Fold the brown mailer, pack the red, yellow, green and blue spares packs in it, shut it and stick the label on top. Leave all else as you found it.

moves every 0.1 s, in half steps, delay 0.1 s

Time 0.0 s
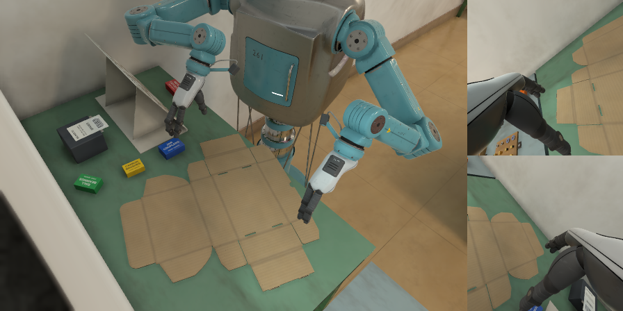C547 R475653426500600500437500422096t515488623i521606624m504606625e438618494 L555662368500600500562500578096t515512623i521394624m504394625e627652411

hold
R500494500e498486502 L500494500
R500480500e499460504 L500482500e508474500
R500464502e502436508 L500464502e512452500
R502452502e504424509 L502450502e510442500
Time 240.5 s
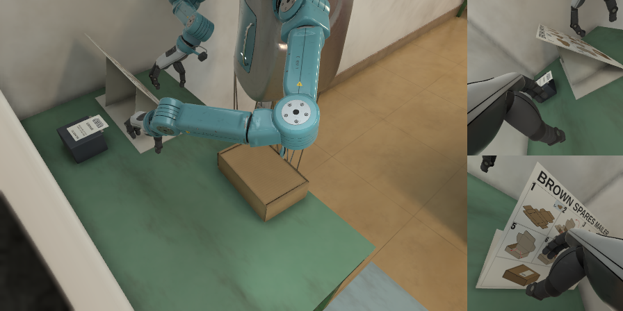C547 R450669492495600499401495486065t515507625i521587625m504587626e460630567 L442667423487599511577517439070t515495625i521411626m504410626e534614384

B509496476
B505498487
hold
hold
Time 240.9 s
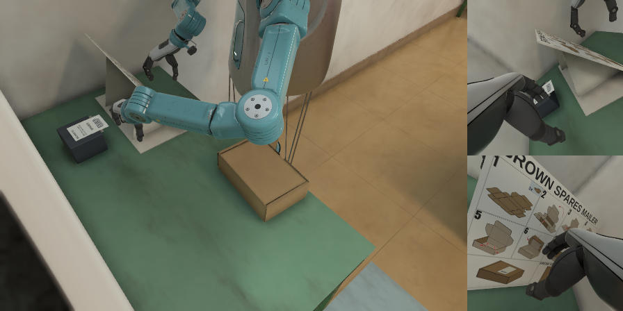C547 R444669501495600499400495494065t515507625i521587625m504587626e460630575 L430666433488599512572517433070t515495625i521411626m504410626e519614386

hold
hold
hold
hold
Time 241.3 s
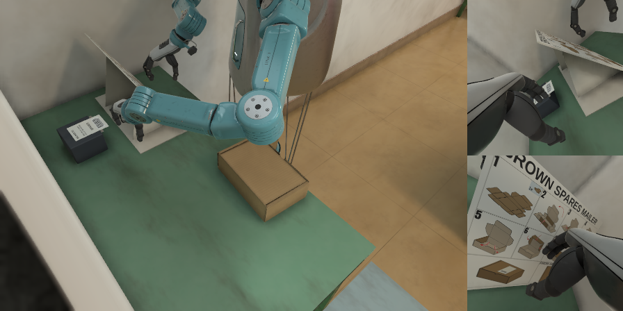C547 R444669501495600499400495494065t515507625i521587625m504587626e460630575 L431666432488599512572517433070t515495625i521411626m504410626e519614386

hold
L508500501505490508500t500499500i500502500m500503500
L516502503507480518500t500494500i500508500m500508500
L519506509514472529500t500490500i500511500m500512500
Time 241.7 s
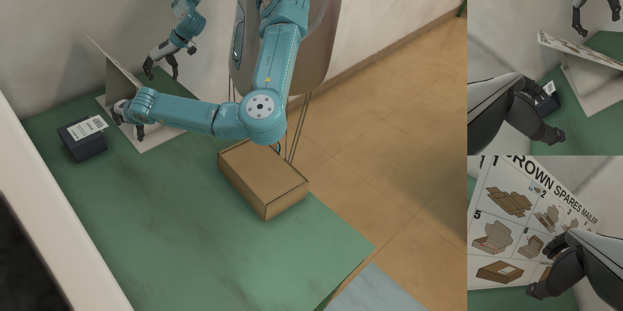C547 R444669501495600499400495494065t515507625i521587625m504587626e460630575 L431667433483598513574521437068t515495625i521412626m504412626e520613386

L511512517520472537500t500490500i500511500m500512500
L494526530527480544500t500491500i500512500m500513500
L476538538529488550500t500491500i500505500m500506500
L464544534527494544500t500491500i500506500m500505500
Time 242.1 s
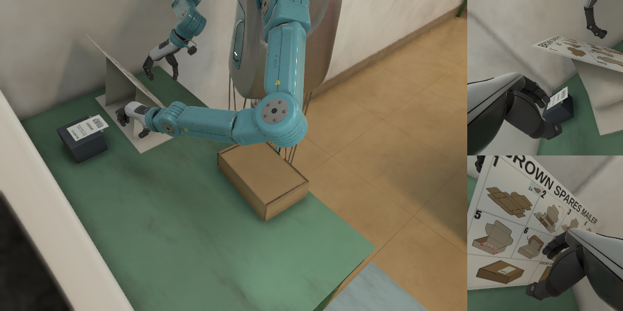C547 R444669501495600499400495494065t515507625i521587625m504587626e460630575 L431670438455586523574551455041t515483625i521427626m504428626e530614385

L458542531523502539500t500498499i500504499m500503499
L454540531518508535500t500499500i500503500
L450544535516512533500t500497499i500502499
L444546538516514533500t500491498i500504499m500502499
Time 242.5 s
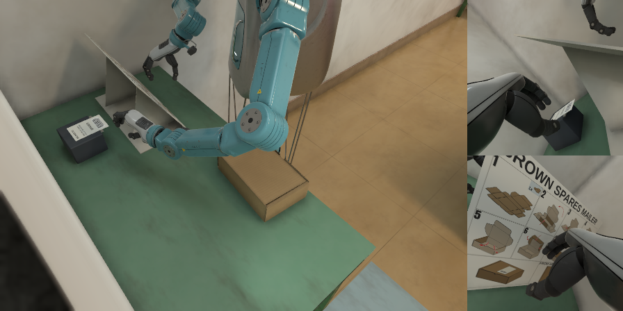C547 R444669501495600499400495494065t515507625i521587625m504587626e460630575 L421678445434566537555575464032t515478625i521431625m504431625e521625391

L444546536516516533500t500499500i500499500m500499500
L448542532512514527500t500498500i500501500m500501500
L459532523507512520500t500503501i500498501m500499501
L479516511505506510500
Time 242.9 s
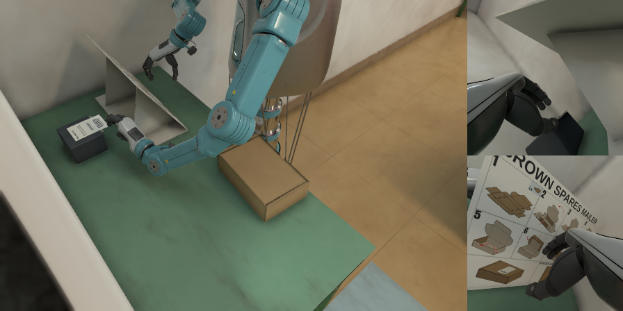C547 R444669501495600499400495494065t515507625i521587625m504587626e460630575 L410687453427546551533589468027t515474624i521432625m504432625e504638408

hold
L500502496
hold
hold
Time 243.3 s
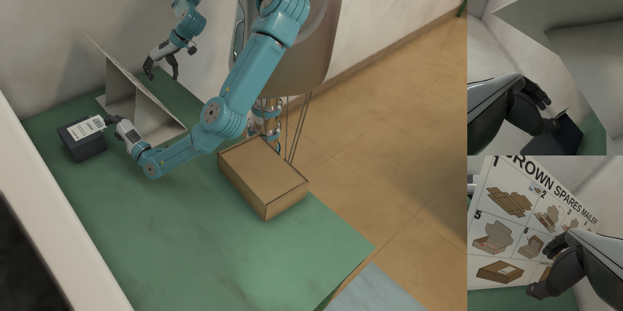C547 R444669501495600499400495494065t515507625i521587625m504587626e460630575 L408688454427543553530590469030t515475624i521431626m504431625e499641415

L487508509
L468516524
L454514535
L454508533
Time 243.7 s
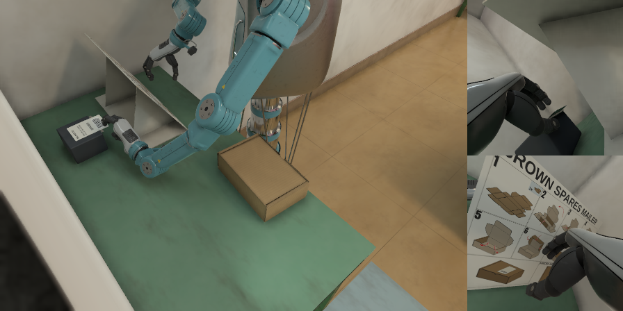C547 R444669501495600499400495494065t515507625i521587625m504587626e460630575 L404690457427543553530590469030t515476624i521431626m504431625e495642421

L467502522
hold
hold
hold
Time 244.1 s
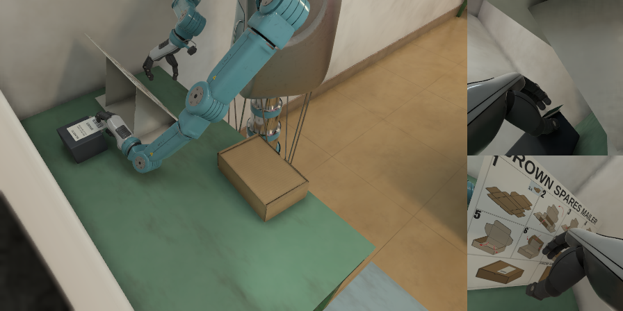C547 R444669501495600499400495494065t515507625i521587625m504587626e460630575 L399690461427543553531590469030t515476624i521431626m504431625e488642433

hold
Lt500496500i500504500m500504500
Lt500494500i500505500m500505500
L500500500i500506500m500505500
Lt500495500i500506500m500505500
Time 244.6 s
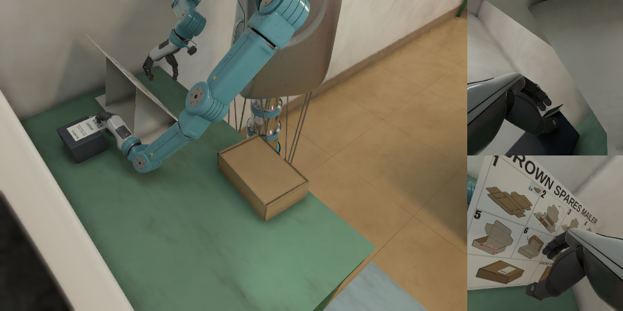C547 R444669501495600499400495494065t515507625i521587625m504587626e460630575 L399690461427543553531590469023t515473624i521434626m504434625e488642433

Lt500496500i500506500m500505500
Lt500496500i500506500m500505500
Lt500496500i500506500m500505500
Lt500496500i500506500m500505500
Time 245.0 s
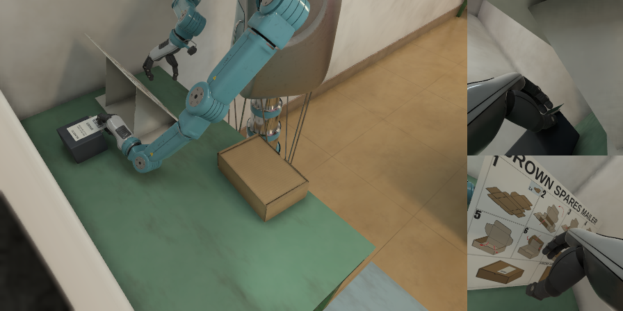C547 R444669501495600499400495494065t515507625i521587625m504587626e460630575 L399690461427543553531590469011t516467624i521441626m504440625e488642433

Lt500495500i500506500m500505500
Lt500495500i500501499m500506500
Lt499495500
Lt499495500m500501499
